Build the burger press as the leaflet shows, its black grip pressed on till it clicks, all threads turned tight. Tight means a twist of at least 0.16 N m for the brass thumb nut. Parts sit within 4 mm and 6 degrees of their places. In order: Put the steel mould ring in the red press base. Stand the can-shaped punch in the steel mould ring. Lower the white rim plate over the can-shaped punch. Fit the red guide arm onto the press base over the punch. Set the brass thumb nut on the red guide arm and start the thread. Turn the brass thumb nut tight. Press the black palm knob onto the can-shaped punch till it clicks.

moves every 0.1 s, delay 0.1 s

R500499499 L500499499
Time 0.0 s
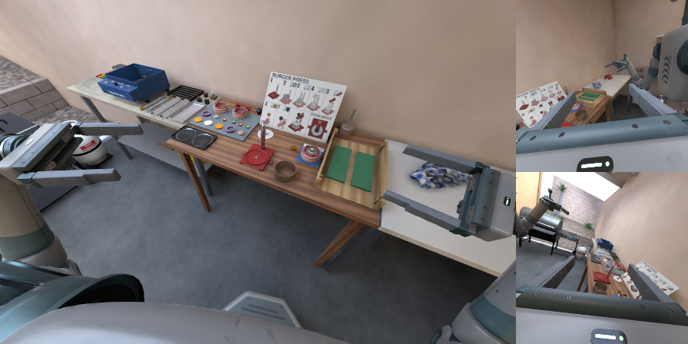C550 R574578320422507562560476577128e609645237 L430564323599507511511499401128e368632273

L506504503500500501500
L516512510500499502500
L529523518500498504500
L539532526499496506500
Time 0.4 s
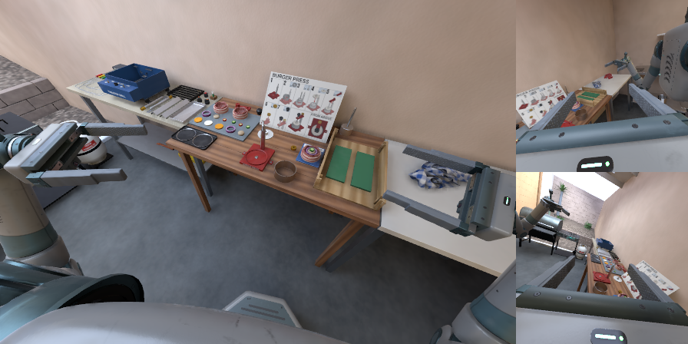C550 R574577321422507562559476577128e609645237 L434567326599509511512499401128e369633274

L545538531499496509500
L548541533499495510500
L548541534499495511500
L548542534498494511500
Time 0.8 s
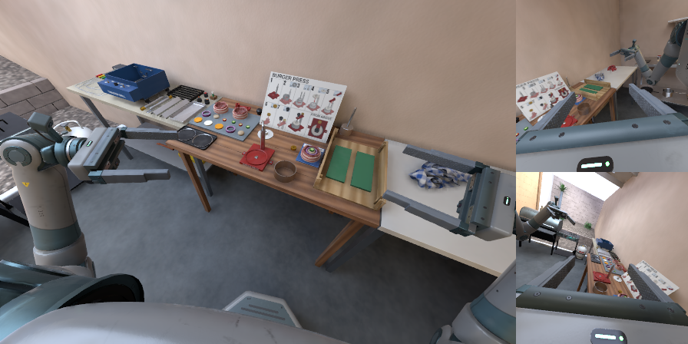C550 R574577321422507562560476577128e609645237 L447578335597517515515499401128e373635276

L548542535498493512500
L548543534498493512500e519505523
L548543534498493513500e522505527
L548542535497493513500e526506530
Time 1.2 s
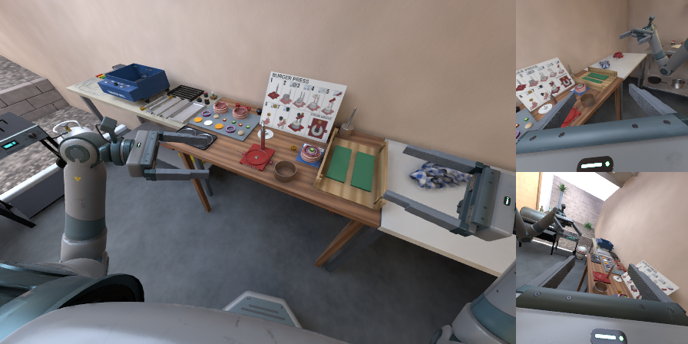C550 R574577321422507562560476577128e609645237 L464593348593531521522499403128e379637284

L547542535497493513500
L547542535497492513500
L547542535496493513500
L547542534496493513500
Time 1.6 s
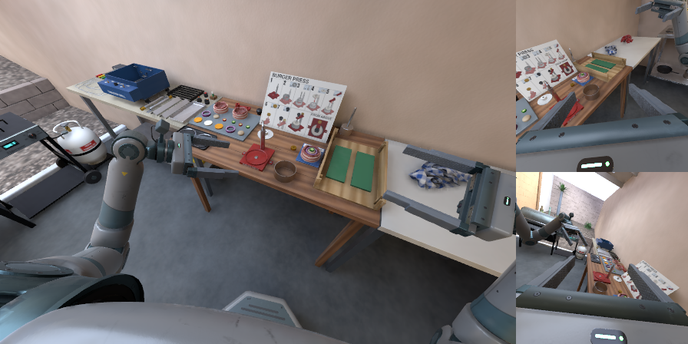C550 R574578320422507562560476577128e609645237 L480607359586545526530499404128e389639294

L546542534496493513500
L546543534496493513500e547505529
L546542534496493512500
L547542534496493511500
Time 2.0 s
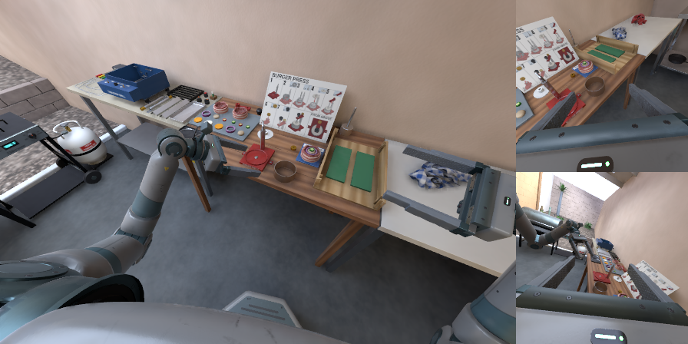C550 R574578320422507562560477577128e609645237 L495621370577557529536499407128e402640303

L547541534496493511500
L547541534496494510500
L546541534496494510500
L546541534496495509500
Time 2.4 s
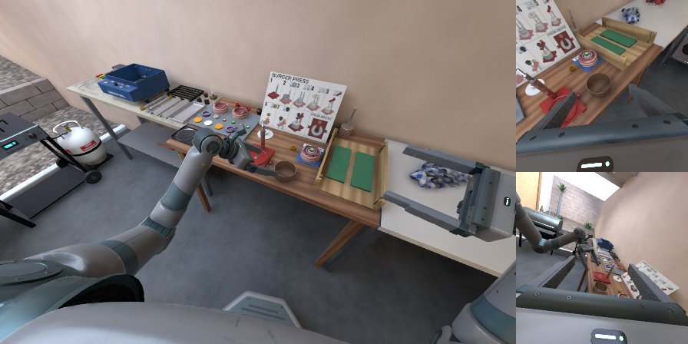C550 R574578320422507562560477577128e609645237 L510634381568567531542499409128e417640310

L541539529497496507500
L533535523498497505500e536499509
L522526514
L511515507
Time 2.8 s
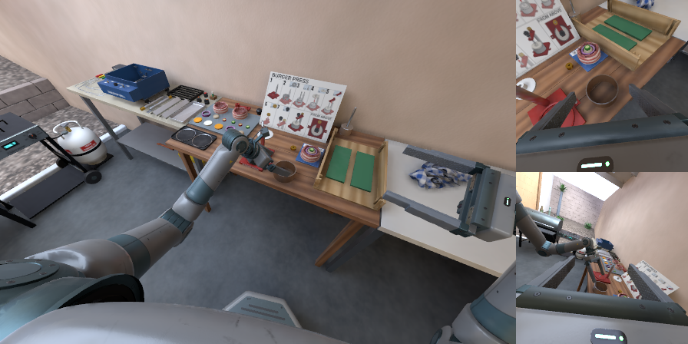C550 R574578320422507562560477577128e609645236 L522646389562572531545500411128e429639314

L503505503500499501500
hold
L499499500
hold
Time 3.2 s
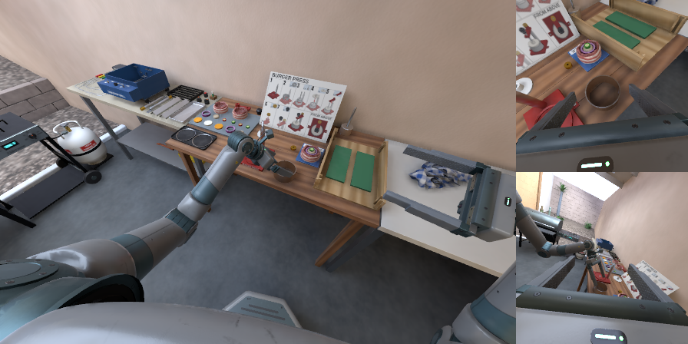C550 R574578320422507562560477577128e609645237 L523647390561573531546500411128e431639314

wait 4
L498498499
hold
hold
hold
L504509501
L509520504
L515532507501500499500
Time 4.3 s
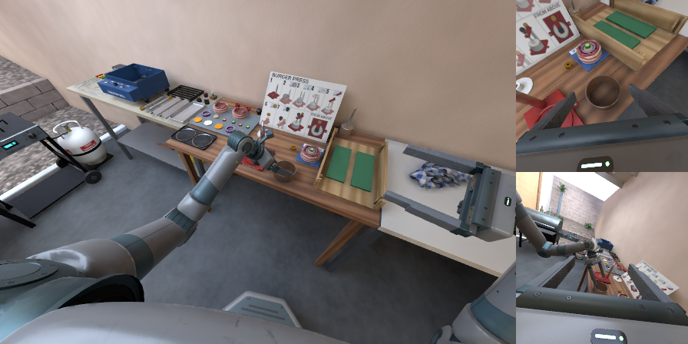C550 R574578320422507562560477577128e609645237 L524648390561573531546500411128e431639314

L518537509
L516534508
L513525506
L507514503
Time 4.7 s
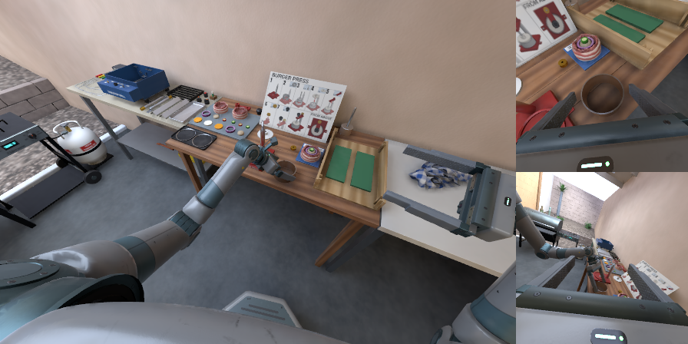C550 R574578320422507562560477577128e609645237 L529660393562572532546500411128e435641312

hold
hold
hold
hold
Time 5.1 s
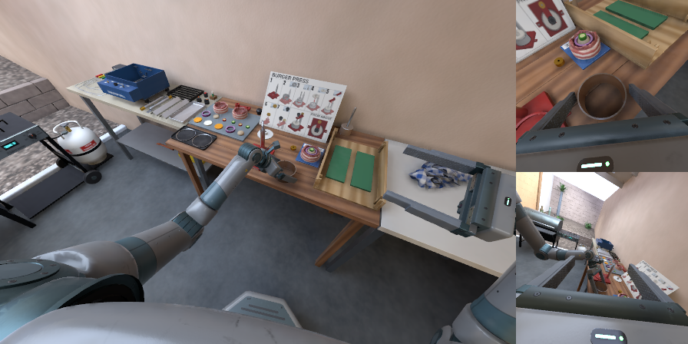C550 R574578320422507562560477577128e609645237 L531662394562572532546500411128e435641312

L499499499500500500460
L499499499500500500460
L499499499500500500460
L499499499500500500490
L498494500500500500490
L496486502500499500490e503497504
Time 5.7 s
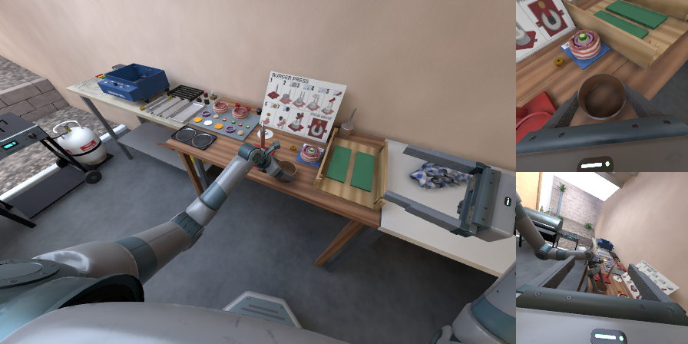C550 R574578320422507562560477577128e609645237 L531662394562572532546500411102e435641312

L487478508500497500500e500495508
L475472518500493500500
L461472527500489500500
L452475534500485499500
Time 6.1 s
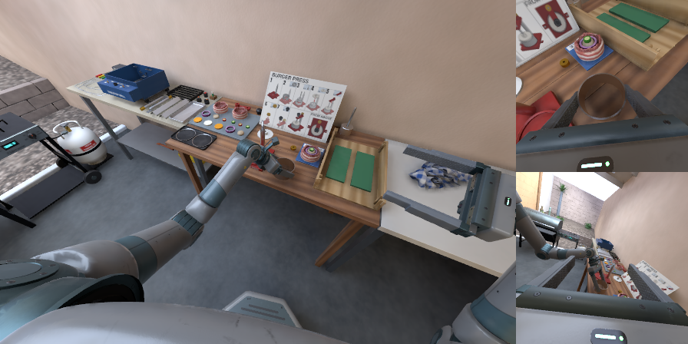C550 R574577320422507562560477577128e609645237 L526656397560572535550500413102e434639314

L447479537500483499500
L446481539501482499500e487493507
L446485538501483500500
L448490536501484500500
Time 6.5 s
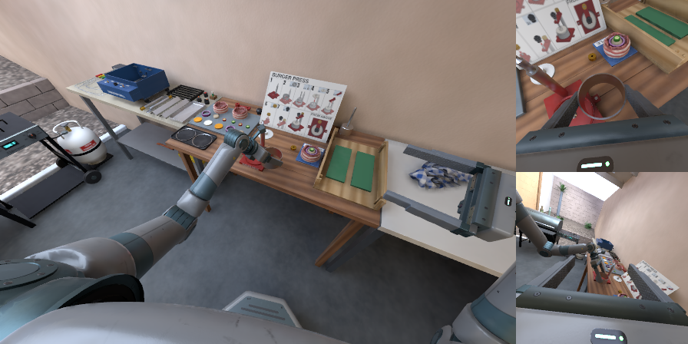C550 R574577320422507562560477577128e609645236 L512651408554572543563500422102e430637316

L455498530500487500500
L467506522500491500500
L481509512
L491507505
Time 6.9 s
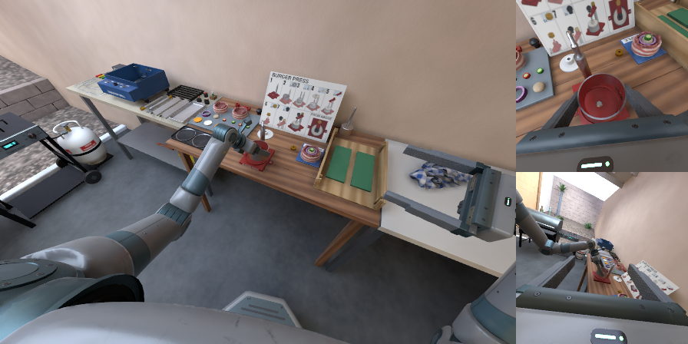C550 R574578320422507562560477577128e609645236 L497650419547572551574500433102e425636317

hold
hold
hold
hold
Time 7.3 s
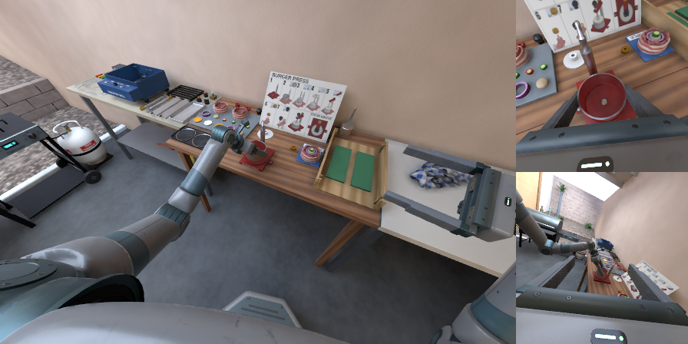C550 R574578320422507562560477577128e609645236 L496652420546572552575500434102e425636317

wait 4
L500497499
hold
hold
L500505499
L500512499
L500515498
L500513498
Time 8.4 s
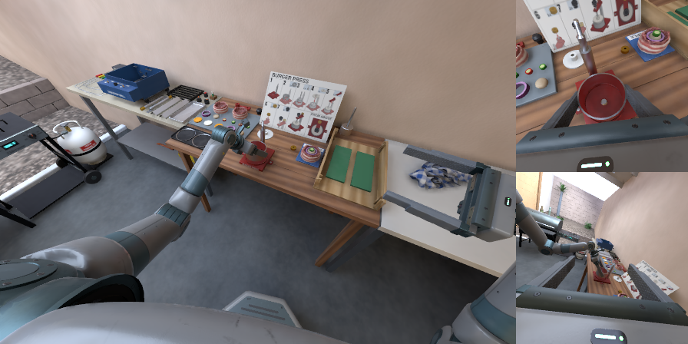C550 R574578320422507562560477577128e609645236 L496654420546572552575500434102e425637316

L499510498
L499510499
hold
hold
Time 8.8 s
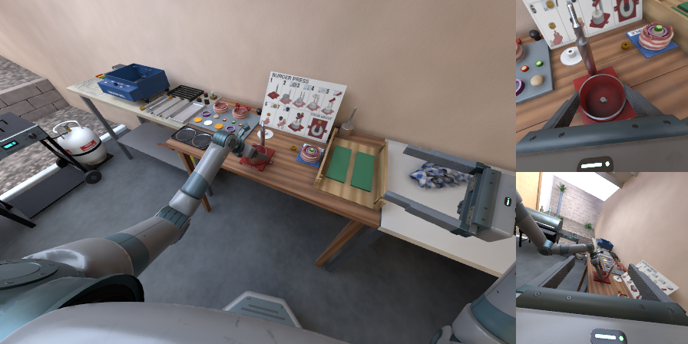C550 R574578320422507562560476577128e609645237 L496658420546572552575500434101e425638315

hold
hold
L500500499500500500527
hold
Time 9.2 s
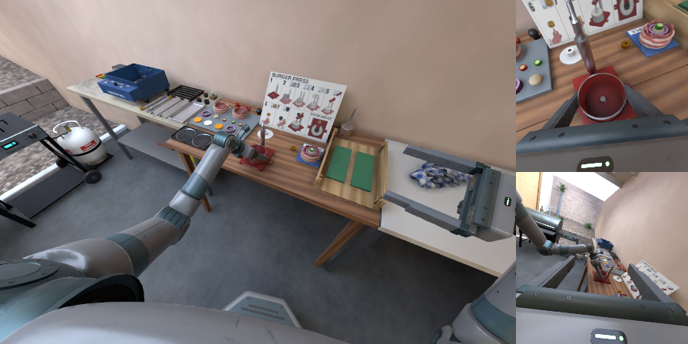C550 R574578320422507562560477577128e609645237 L496658420546572552575500434101e425638315

hold
hold
L499499499
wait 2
L495490495
L491481491e496500499
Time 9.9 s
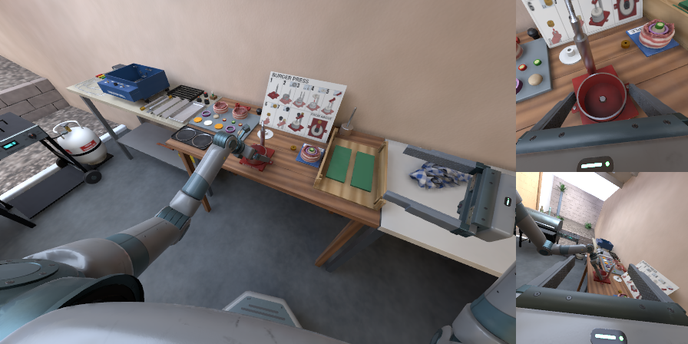C550 R574578320422507562560477577128e609645236 L496658420546572552575500434128e425638315

L482469483500498500500
R499499498 L473463475500496501500
L465461469499494501500
L459463466499493501500
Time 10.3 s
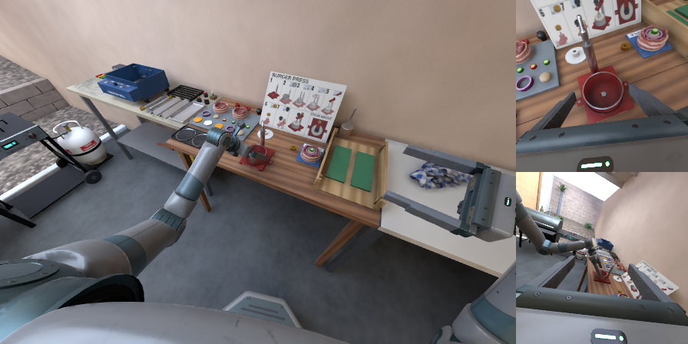C550 R574578320422507562560477577128e609645236 L489648413544572554577501436128e420639313

L455466464498492501500
L453470462498492501500e471502486
L452471462498492501500e471502485
L453474462498493501500e471501484
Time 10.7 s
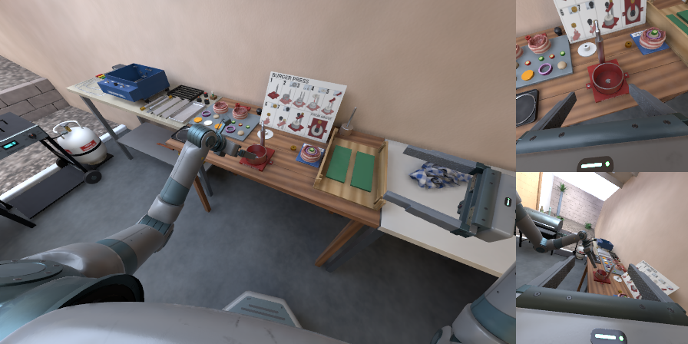C550 R574578320422507562559477577128e609645236 L477639404539573556582500443128e412639310

L459477468e473499487
L466482474499497500500
L479489484
L489494491
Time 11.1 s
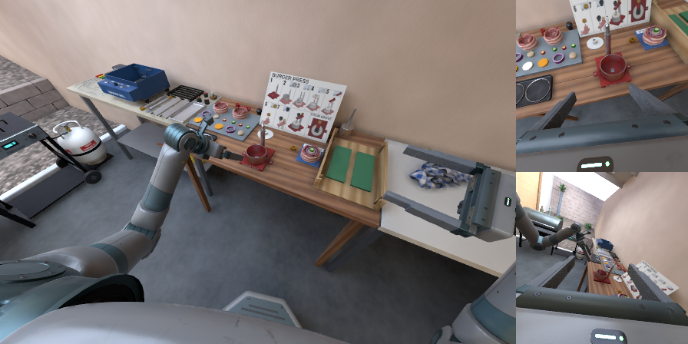C550 R574578320422507562559476577128e609645237 L463632393535574557585500447128e402639305

hold
hold
hold
hold
B501502499
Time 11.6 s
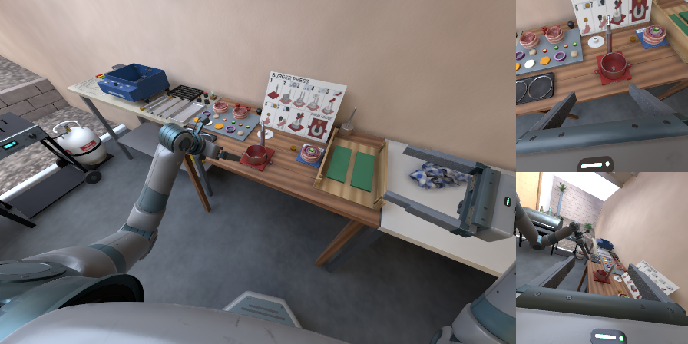C550 R574578320422507562560477577128e609645237 L462631393535574557585500447128e402639304

B505507497
B511514494
L498501501500500500500 B518521491
B524529487
